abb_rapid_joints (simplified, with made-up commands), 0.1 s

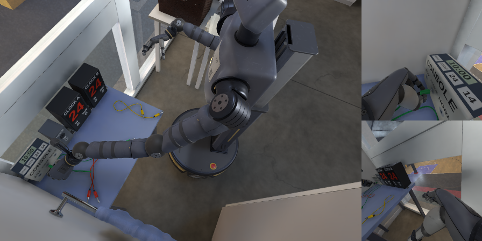R joints -16 19 23 106 79 -67 -1, 415 -269 92, 6 81 -58, 100 -7 0, 96, tips 15 -12 123, 21 106 124, 4 106 125, -13 107 122, -28 104 102. L joints 40 15 -3 42 -20 -39 98, 748 426 43, 62 -16 -77, -26 -97 0, 0, tips 13 -36 123, 16 -57 125, 7 -45 63, -10 -43 56, -22 -42 51. Torso joints 634. Base. Camera 233 558 1052, -3 -42 -91, -99 -13 9
T_ROB_R: MoveAbsJ [-15.7,18.9,22.8,106.3,78.8,-66.6,-0.6], v10, fine, tool0;
T_ROB_R: g_MoveTo 96.0;
T_ROB_R: Set_thumb [15.0,-12.0,123.1];
T_ROB_R: Set_index [21.1,105.6,124.2];
T_ROB_R: Set_middle [4.0,106.3,125.3];
T_ROB_R: Set_ring [-12.5,106.7,121.6];
T_ROB_R: Set_little [-28.1,104.4,102.2];
T_ROB_L: MoveAbsJ [40.0,14.9,-3.4,42.0,-20.1,-38.6,98.3], v10, fine, tool0;
T_ROB_L: g_MoveTo 0.0;
T_ROB_L: Set_thumb [12.8,-36.2,123.1];
T_ROB_L: Set_index [16.0,-57.4,124.5];
T_ROB_L: Set_middle [6.8,-44.8,62.5];
T_ROB_L: Set_ring [-10.1,-43.4,55.8];
T_ROB_L: Set_little [-21.8,-41.8,51.3];
Set_torso [634.2];
Set_base [0.0,0.0,0.0];

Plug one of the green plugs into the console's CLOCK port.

T_ROB_R: MoveAbsJ [-15.5,18.9,22.8,105.9,78.8,-66.7,-0.7], v20, fine, tool0;
T_ROB_R: Set_thumb [14.9,-12.0,123.1];
T_ROB_L: MoveAbsJ [41.1,14.4,-3.7,40.2,-20.7,-37.4,98.9], v80, fine, tool0;
T_ROB_L: Set_thumb [20.8,-64.1,110.1];
T_ROB_L: Set_index [21.1,-29.2,110.3];
T_ROB_L: Set_middle [6.8,-44.8,62.4];
T_ROB_L: Set_ring [-10.2,-43.7,55.5];
T_ROB_L: Set_little [-21.4,-41.7,51.3];
